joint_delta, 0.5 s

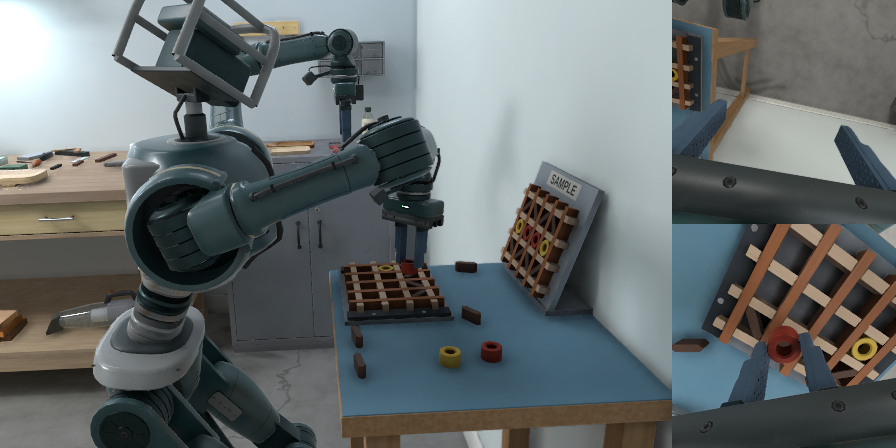R joints 110 6 -104 89 114 -83 33, 406 33 86, -6 -6 -100, -71 71 0, 32. L joints 14 129 6 108 133 -98 18, 307 393 281, 0 0 -100, 0 100 0, 110. Torso joints 326. Base. Camera 235 -1035 491, 3 96 -29, 100 -4 -3

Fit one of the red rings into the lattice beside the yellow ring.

R476404508464497510560468 L500500500501500501501500 B500500500
